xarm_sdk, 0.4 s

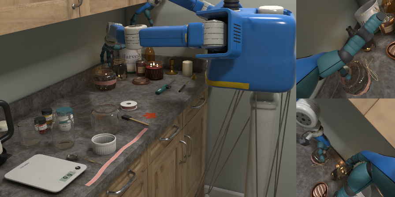R 544 -282 325, 0 0 -100, 100 0 0, 96, tips 15 -12 123, 21 106 124, 4 106 125. L 686 -140 149, -2 1 -100, -78 62 2, 48, tips 123 -14 25, 17 -52 126, 4 -101 126. Camera -112 1639 652, 29 -89 -34, -95 -31 -2
right.set_servo_cartesian([544.3, -281.6, 325.0, -179.9, 0.0, 90.0])
right.set_gripper_position(850)
right.move_thumb(15.0, -12.0, 123.1)
right.move_index(21.2, 105.6, 124.3)
right.move_middle(4.0, 106.3, 125.3)
left.set_servo_cartesian([686.1, -139.5, 148.8, 178.9, -0.3, -128.5])
left.set_gripper_position(421)
left.move_thumb(123.2, -14.0, 25.2)
left.move_index(16.5, -51.9, 125.7)
left.move_middle(4.2, -101.3, 126.0)

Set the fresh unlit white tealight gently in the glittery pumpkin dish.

right.set_servo_cartesian([544.0, -281.3, 325.1, -179.9, 0.0, 90.0])
left.set_servo_cartesian([700.9, -144.3, 148.0, 179.3, -0.2, -126.0])
left.set_gripper_position(424)
left.move_thumb(123.2, -13.5, 25.6)
left.move_index(15.7, -53.9, 126.5)
left.move_middle(3.8, -98.2, 126.8)
